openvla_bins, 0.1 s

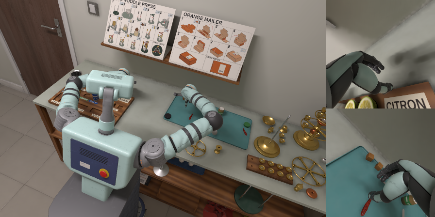R 161 -34 1410, -9 71 70, 40 -62 68, 37, tips 13 15 105, 18 64 105, 3 64 105. L -262 -151 1515, -10 71 70, 5 71 -71, 37, tips 13 -14 105, 18 -65 105, 3 -64 105. Base. Camera 1056, 9 -71 -70

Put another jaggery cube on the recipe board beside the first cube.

127 128 128 128 128 128 116 128 128 128 128 128 128 128 128 128 127 128 128 128 128 128 119 128 128 128 128 128 128 128 128 128 141 142 128
